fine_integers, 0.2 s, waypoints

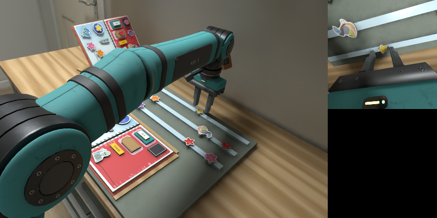R 934 99 56, 0 0 -100, 8 100 0, 41. Camera 345 -199 492, 64 50 -59, 66 -74 9
93364,9883,5608,1317,31365,74,4105

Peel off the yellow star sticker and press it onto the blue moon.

93284,10114,3735,1301,31299,-49,4105
